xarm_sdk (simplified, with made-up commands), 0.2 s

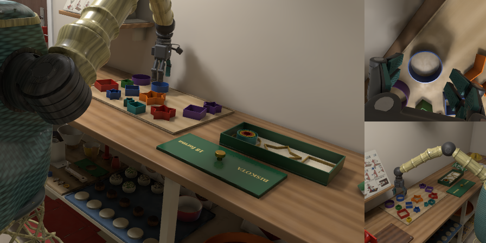R 906 -20 72, 0 0 -100, -98 -21 0, 93. Base. Camera -546 -835 533, 84 40 -37, 46 -88 9
arm.set_servo_cartesian([906.0, -19.5, 72.2, -179.8, 0.2, -78.0])
arm.set_gripper_position(704)
base.move(0.0, 0.0, 0.0)

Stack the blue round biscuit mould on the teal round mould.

arm.set_servo_cartesian([906.9, -20.2, 40.5, -179.9, 0.3, -78.0])
base.move(0.2, 0.0, 0.0)
